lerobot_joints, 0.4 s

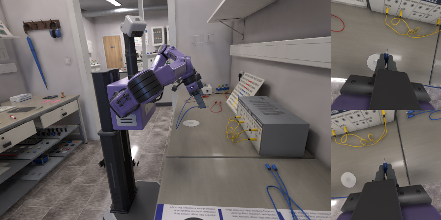R joints 125 50 84 128 -51 -105 111, 427 -130 222, 43 0 -91, 0 -100 0, 11. L joints 159 40 51 128 -46 -77 94, 427 130 222, 43 0 -90, 0 -100 0, 11. Torso joints 627. Base. Camera 397 -1003 486, -16 94 -31, 99 15 -6
{"right_j1.pos": 125.3, "right_j2.pos": 50.2, "right_j3.pos": 83.6, "right_j4.pos": 128.2, "right_j5.pos": -50.7, "right_j6.pos": -105.4, "right_j7.pos": 111.1, "right_grip.pos": 12, "left_j1.pos": 158.6, "left_j2.pos": 40.3, "left_j3.pos": 50.9, "left_j4.pos": 128.4, "left_j5.pos": -46.4, "left_j6.pos": -77.3, "left_j7.pos": 93.8, "left_grip.pos": 12, "t1.pos": 627.4, "forward.pos": 0.0, "left.pos": 0.0, "turn_left.pos": 0.0}

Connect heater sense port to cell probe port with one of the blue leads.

{"right_j1.pos": 122.2, "right_j2.pos": 48.9, "right_j3.pos": 83.1, "right_j4.pos": 124.1, "right_j5.pos": -54.3, "right_j6.pos": -104.0, "right_j7.pos": 107.8, "right_grip.pos": 0, "left_j1.pos": 152.3, "left_j2.pos": 37.8, "left_j3.pos": 53.3, "left_j4.pos": 124.0, "left_j5.pos": -49.4, "left_j6.pos": -77.2, "left_j7.pos": 94.4, "left_grip.pos": 1, "t1.pos": 627.2, "forward.pos": 0.0, "left.pos": 0.0, "turn_left.pos": 0.0}
